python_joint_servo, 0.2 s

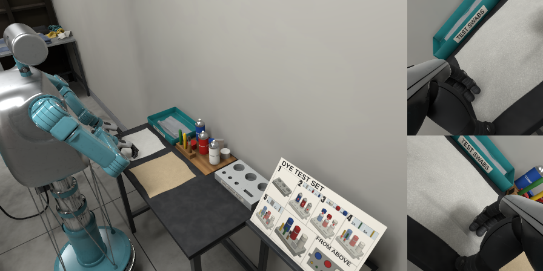R joints 34 19 -86 105 -5 -88 87, 336 -29 15, 1 -3 -100, 100 -3 1, 47, tips 15 14 124, 21 75 125, 4 76 125. L joints 45 46 -98 117 -2 -71 93, 344 172 15, 2 3 -100, -100 4 -2, 50, tips 14 -12 124, 21 -79 126, 4 -75 125. Torso joints 440. Base. Camera -68 -1323 1038, 47 67 -57, 80 -60 -4
right.servo_j([0.592, 0.330, -1.509, 1.835, -0.091, -1.538, 1.524])
right.gripper.move(0.047)
right.move_thumb(0.015, 0.014, 0.124)
right.move_index(0.021, 0.075, 0.125)
right.move_middle(0.004, 0.076, 0.125)
left.servo_j([0.778, 0.804, -1.707, 2.050, -0.029, -1.246, 1.626])
left.gripper.move(0.050)
left.move_thumb(0.014, -0.012, 0.124)
left.move_index(0.021, -0.079, 0.126)
left.move_middle(0.004, -0.075, 0.125)
torso.move(0.440)
base.move(0.000, 0.000, 0.000)

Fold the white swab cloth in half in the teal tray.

right.servo_j([0.591, 0.330, -1.510, 1.829, -0.096, -1.535, 1.526])
right.gripper.move(0.029)
right.move_thumb(0.015, 0.018, 0.124)
right.move_index(0.021, 0.071, 0.125)
right.move_middle(0.004, 0.071, 0.125)
left.servo_j([0.774, 0.802, -1.709, 2.043, -0.033, -1.244, 1.629])
left.gripper.move(0.033)
left.move_thumb(0.015, -0.013, 0.124)
left.move_index(0.021, -0.075, 0.126)
left.move_middle(0.004, -0.070, 0.125)
